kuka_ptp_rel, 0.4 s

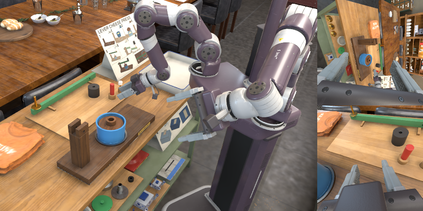R joints 34 41 36 130 -1 -82 0, 358 -384 125, 68 -44 -58, -54 -84 0, 52. L joints 29 10 16 90 -122 -71 -40, 500 222 454, 44 -68 -59, 0 -65 76, 94. Torso joints 807. Base. Camera 914 716 947, -47 -67 -58, -85 52 9

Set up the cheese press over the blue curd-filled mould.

R: PTP_REL {A1 12.55, A2 4.34, A3 -0.71, A4 -6.49, A5 0.20, A6 3.67, A7 0.11}
L: PTP_REL {A1 0.01, A2 0.12, A3 -0.01, A4 -0.10, A5 0.00, A6 -0.02, A7 0.01}
